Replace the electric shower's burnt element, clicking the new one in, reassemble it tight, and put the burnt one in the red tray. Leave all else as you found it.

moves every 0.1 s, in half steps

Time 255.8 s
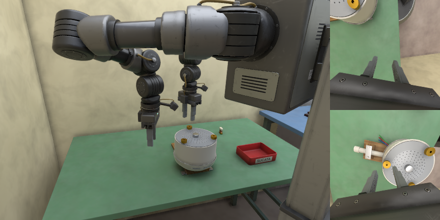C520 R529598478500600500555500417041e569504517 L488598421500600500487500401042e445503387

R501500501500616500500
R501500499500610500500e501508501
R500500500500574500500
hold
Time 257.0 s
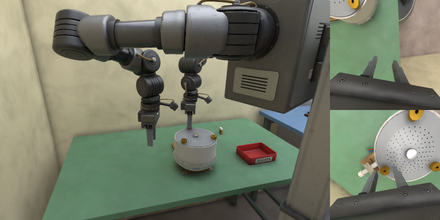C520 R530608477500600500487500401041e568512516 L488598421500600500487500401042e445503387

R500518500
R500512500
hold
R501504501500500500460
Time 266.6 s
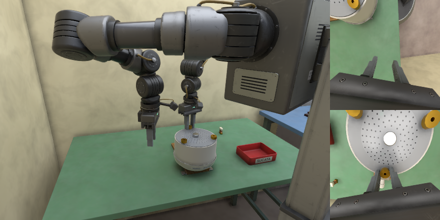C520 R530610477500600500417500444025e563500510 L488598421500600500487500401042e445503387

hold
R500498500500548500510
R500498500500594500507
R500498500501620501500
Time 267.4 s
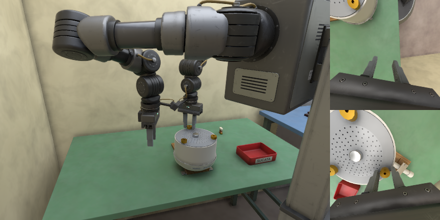C520 R530610477500600500419500559032e567509514 L488598421500600500487500401042e445503387

R501500499500622500500
R500500500500622500500
R500500500500622500500
R500500500500622500500e503510500
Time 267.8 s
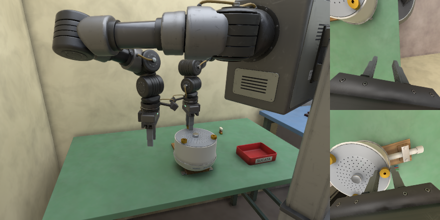C520 R530610477500600499490501599032e569516516 L488598421500600500487500401042e445503387

R501500499501622499500e496496496
R500500500501622499500e496492496
R501502499500622500500
R500498500501624501500e500498500
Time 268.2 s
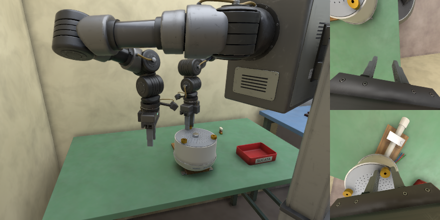C520 R530610477500600500567500575032e569516516 L488598420500600500487500401042e445503387

R503502500500624500500e500502500
R500498500500622500500e496488499
R500500500500622500500
R500498500500622500500e497498497
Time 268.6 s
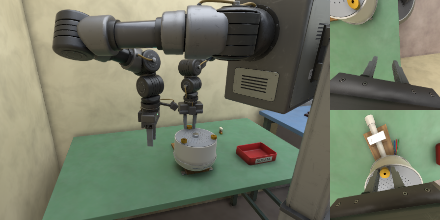C520 R530610477500600500600500501032e569515516 L488598421500600500487500401042e445503387

R500500500500624500500e500500500
R500500500500622500500e499496499
R501500499500622500500e500502500
R500498500500622500500e499498499
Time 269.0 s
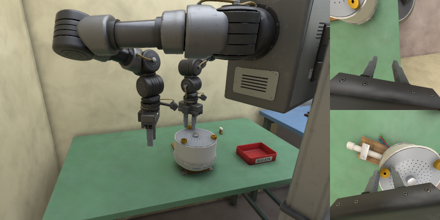C520 R531610477500600500567500426032e569515516 L488598421500600500487500401042e445503387

R500500500500622500500e500500500
R500500500500622500500e501502501
R501500499500608500467e500498500
R500500500500530500500
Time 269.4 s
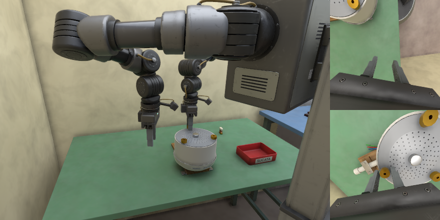C520 R530610477500600500499500400026e569516516 L488598421500600500487500401042e445503387

R500500500500444500500e491476494
R500500500500392500500
R501500499500378500500e489466492
R501500499500378500500
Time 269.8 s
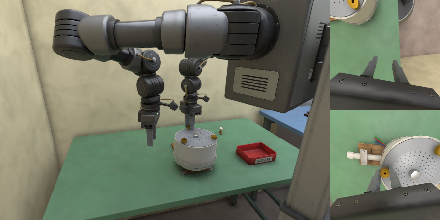C520 R530610477500600500563500423024e567510515 L488598421500600500487500401042e445503387

R500500500500376500500
R500500500500376500500e484464485
R500500500500378500500e491482492
R500500500500378500500
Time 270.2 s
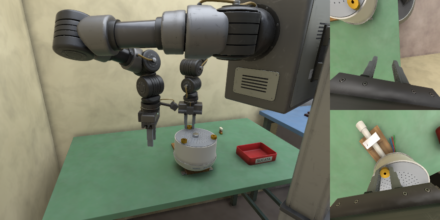C520 R530610477500600500600500495024e565504513 L488598420500600500487500401042e445503387

R500500500500378500500e500502500
R500500500500376500500e499502499
R500500500500378500500e501506501
R500500500500380500500e499500499
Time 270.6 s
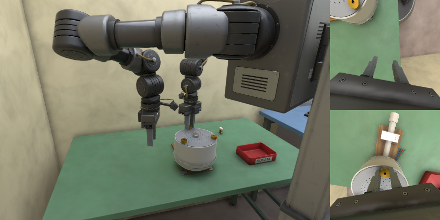C520 R530610477500600500570500571024e565505513 L488598421500600500487500401042e445503387

R500500500500378500500e500502500
R500500500500378500500e500502500
R500500500500378500500e499500499
R500500500500376500500e499500499
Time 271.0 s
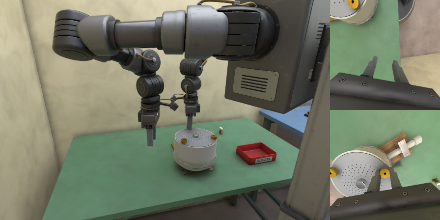C520 R530610477500600500495500600024e565505513 L488598421500600500487500401042e445503387

R500500500500378500500e499498499 Le499500499
R500500500500378500500e500500500 Le501500499
R500500500500376500500e499500499
R500500500500376500500e504502501
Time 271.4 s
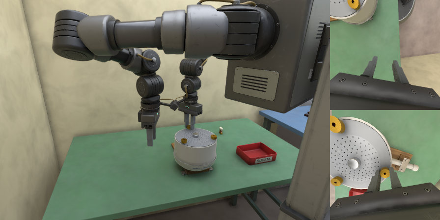C520 R530610477500600500422500563024e565504512 L488598421500600500487500401042e445503387

R500500500500378500500
R500500500500378500500e500502500
R500500500500378500500
R500500500500378500500
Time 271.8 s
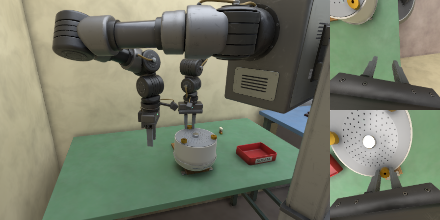C520 R530610477500600500401500485024e565504512 L488598421500600500487500401042e445503387

R501500499500386500500
R501500499500422500500
hold
hold
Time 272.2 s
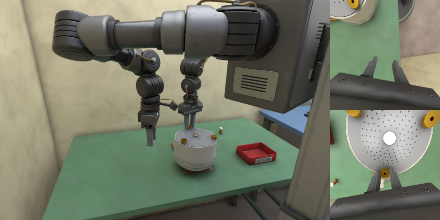C520 R530610477500600500417500444024e563500510 L488598421500600500487500401042e445503387

hold
hold
R501500499500546500510
R501500499500592500509
R501500499500620500500
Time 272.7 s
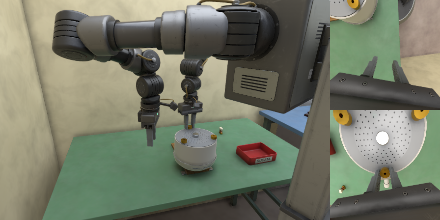C520 R530610477500600500405500469032e564502511 L488598421500600500487500401042e445503387

R501500501500624500500
R500500503500624500500
R499500501500622500500
R499500501500624500500
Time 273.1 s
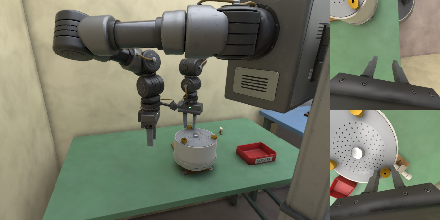C520 R530610477500600500414500551033e567509514 L488598421500600500487500401042e445503387

R500500500500622500500
R501500499501622501500
R501500499501622501500e507522504
R500500500500622500500e501506501
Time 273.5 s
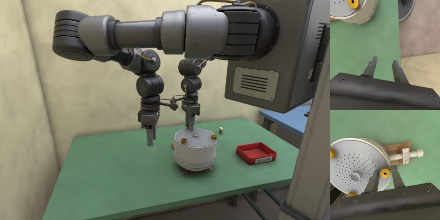C520 R531610477500600500480500598033e569515516 L488598421500600500487500401042e445503387

R500500500500622500500
R500500500500622500500e499498499
R501500499500622500500
R500500500500622500500e497494497
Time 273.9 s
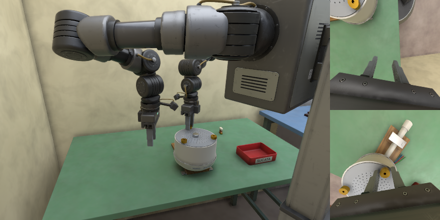C520 R530610477500600500558500581033e569515516 L488598421500600500487500401042e445503387

R501500499500622500500
R501498501500622500500e497488500
R500500500500624500500
R499500501500624500500e499498499
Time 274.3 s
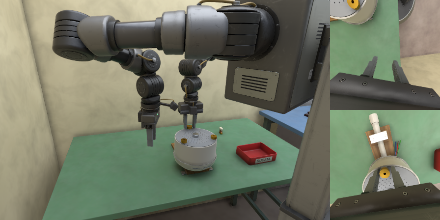C520 R530610477500600500599500511033e569515516 L488598421500600500487500401042e445503387

R500500500500622500500e500500500
R501500501500622500500e499496499
R501500499500622500500e500500500
R501498499500622500500e500502500
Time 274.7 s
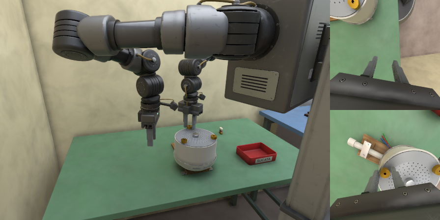C520 R530610477500600500574500433033e569515516 L488598421500600500487500401042e445503387

R501500499500620500500e500500500
R500500500500622500500e501500501
R500500500500608500467e499494499
R500500500500532500500
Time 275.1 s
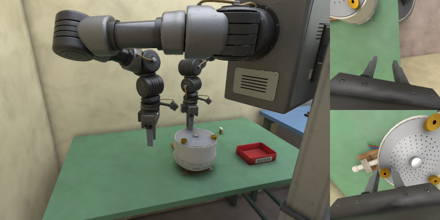C520 R531610477500600500504500400033e569515516 L488598421500600500487500401042e445503387

R500498500500444500500e491474494
R500500500500392500500
R500500500500380500500e489466492
R500500500499378499500
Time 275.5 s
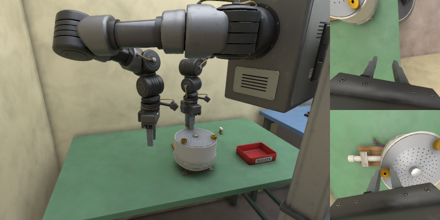C520 R530610477500600500555500416025e567510515 L488598421500600500487500401042e445503387

R500500500499376499500
R500500500500376500500e486466486
R500500500500378500500e491482492
R501500499500380500500e496494496
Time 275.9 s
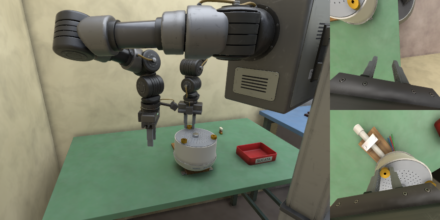C520 R530610477500600500599500485025e565504512 L488598421500600500487500401042e445503387

R501500499500378500500e500502500
R501500499500376500500e497498497
R501500499500378500500e500502500
R501500499500378500500e501504501
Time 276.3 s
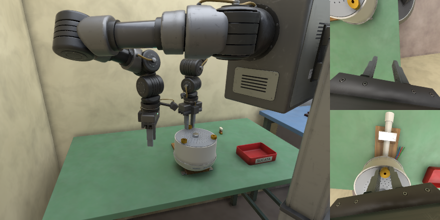C520 R530610477500600500578500563025e565504512 L488598421500600500487500401042e445503387

R501500499500378500500e500502500
R501500499500378500500e499500499
R500500500500378500500e497498497
R500500500500376500500e500502500
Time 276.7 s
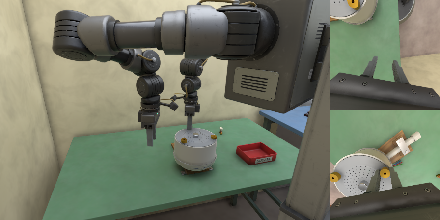C520 R530610477500600500506500600025e565504512 L488598421500600500487500401042e445503387

R500500500500376500500e499500499
R500500500500376500500e503508503
R500500500500376500500
R500500500500378500500e500502500
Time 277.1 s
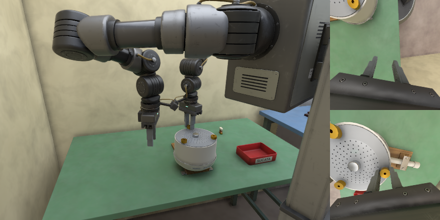C520 R530610477500600500429500571025e565504513 L488598421500600500487500401042e445503387

R500500500500378500500
R500500500500378500500
R500500500500378500500
R500500500500378500500e497496497
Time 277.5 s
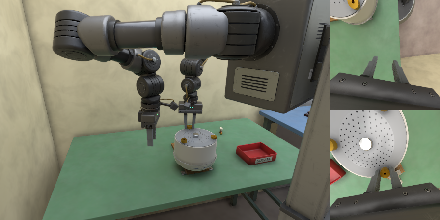C520 R530609477500600500400500496025e564501511 L488598421500600500487500401042e445503387

R500500500500384500500
R500500500500422500500
hold
hold
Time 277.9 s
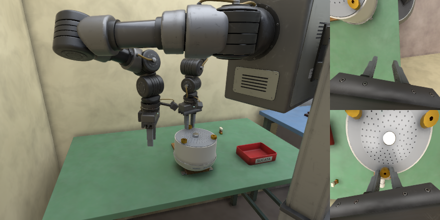C520 R530609477500600500417500444025e563500510 L488598421500600500487500401042e445503387

R500500500500500500500
hold
R500500500500524500510
R500500500500568500507
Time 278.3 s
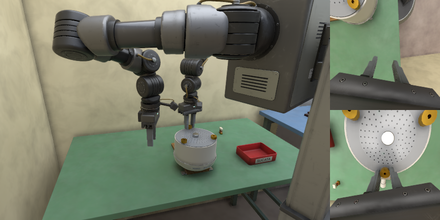C520 R530609477500600500412500453025e564500510 L488598421500600500487500401042e445503387

R500500500500606500500
R500500500500620500500
R501500501500622500500
R503500500500622500500
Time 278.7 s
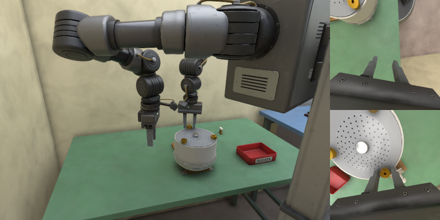C520 R530609477500600500405500531032e566507513 L488598421500600500487500401042e445503387

R500500500501624501500
R500500500500622500500
R500500500500622500500
R500500500500622500500
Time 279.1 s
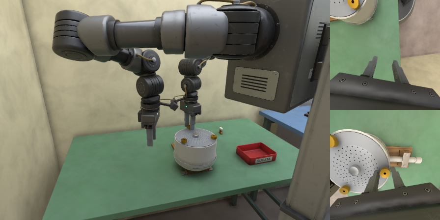C520 R530609477500600500459500591032e569513516 L488598421500600500487500401042e445503387

R501500499500622500500e504518501
R500500500500622500500e499502499
R500500500500622500500e497498497
R500500500500622500500e497498497
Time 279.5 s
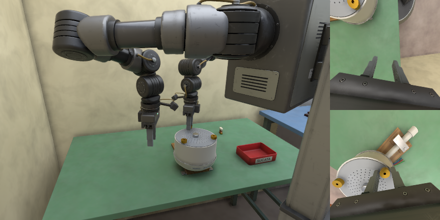C520 R530609477500600500541500591032e569515516 L488598421500600500487500401042e445503387

R501500499500622500500e499500499
R501500499500622500500e497500497
R500500500500624500500e500504500
R500498500500622500500e499500499
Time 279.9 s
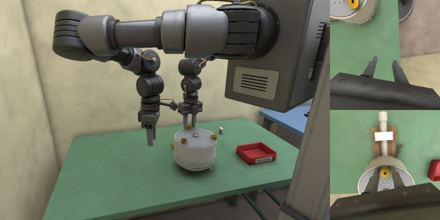C520 R530610477500600500595500531032e569515516 L488598421500600500487500401042e445503387

R501500501500622500500e500504500
R500500500500622500500e497496497
R501502499500622500500
R500500500500624500500e499498499
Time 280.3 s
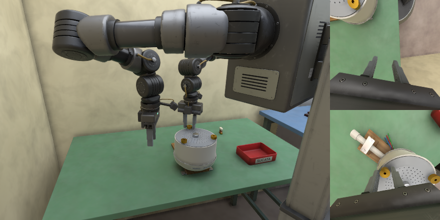C520 R530610477500600500587500451032e569516516 L488598421500600500487500401042e445503387

R501500501500622500500e500502500
R499498501500622500500e496490499
R501500499500622500500e500500500
R500500500500624500500e500500500
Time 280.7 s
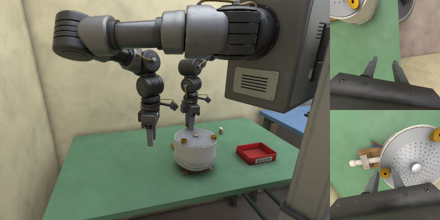C520 R530610477500600500522500402032e569515516 L488598421500600500487500401042e445503387

R501498499500574500467e496486499
R501500501500486500500 Le500494503
R500498500500412500500
R500498500499384499500
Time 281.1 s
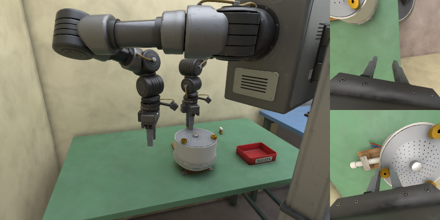C520 R531610477500600500536500407025e568512515 L488598421500600500487500401042e445502387

R500498500500380500500e486468489
R500498500500378500500
R500498500500378500500
R501500499500380500500
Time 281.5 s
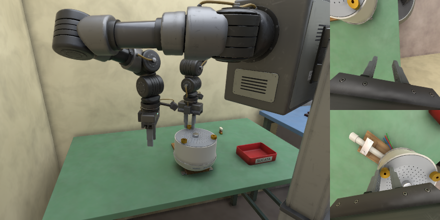C520 R530610477500600500593500463025e566506513 L488598421500600500487500401042e445503387

R501500499500380500500e494486492 Le499500501
R501498499500380500500e499498499
R501498499500380500500
R501498499500380500500e501504501
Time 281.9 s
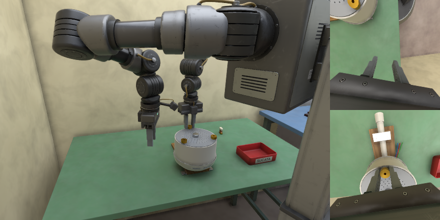C520 R530609477500600500590500543025e565504513 L488598421500600500487500401042e445503387

R501498499500380500500
R501498499500380500500e501504501
R501500499500378500500e499500499
R501498499500380500500e504508504
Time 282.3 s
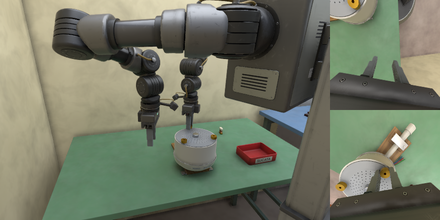C520 R530609477500600500530500595025e565504513 L488598421500600500487500401042e445502387

R501500499500380500500
R503500500500380500500e501500501
R503500500500378500500e499496499
R503500500500378500500e501502501
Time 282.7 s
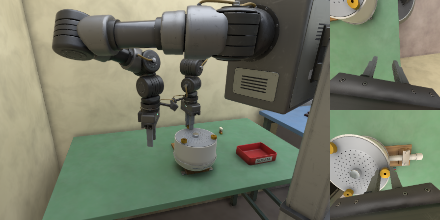C520 R530609477500600500451500587025e565504513 L488598420500600500487500401042e445503387

R503500500500378500500e499498499
R501498501500380500500e501502501
R501500501500380500500e501504501
R501500501500380500500e501504501
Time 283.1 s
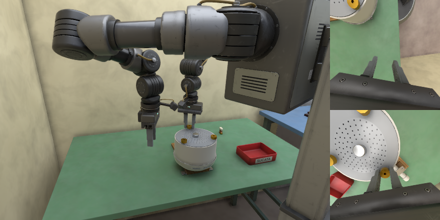C520 R530609477500600500403500523025e565504513 L488598420500600500487500401042e445503387

R501500501500380500500
R501500501500380500500
R500498500500404500500
R500494500500448500500
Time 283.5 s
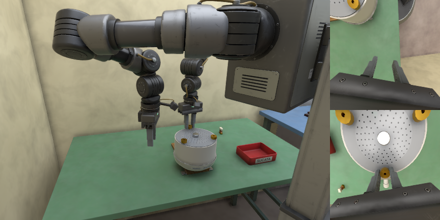C520 R530609477500600500411500454025e564501511 L488598421500600500487500401042e445502387

hold
hold
hold
R500484500 L517502511500510500500
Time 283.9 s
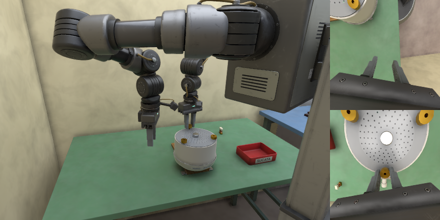C520 R531609477500600500413500451025e564500511 L488598421500600500487500401042e445502387

R501470501500502500500 L534506522500522500500
R509460514500512500500 L556512538500528500500
R520464534500526500500 L571514550500528500500
R533482560500534500500 L583518558500526500500
